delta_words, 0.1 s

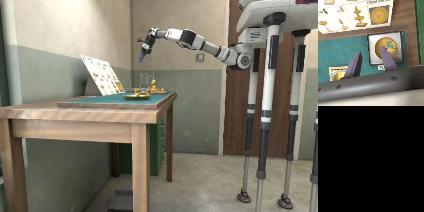R -145 -168 1446, -48 88 2, 4 0 100, 42. Base. Camera 894, 0 12 99, 100 0 0

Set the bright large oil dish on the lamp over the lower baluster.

R right 4 up 25 near 51 tipaway 0
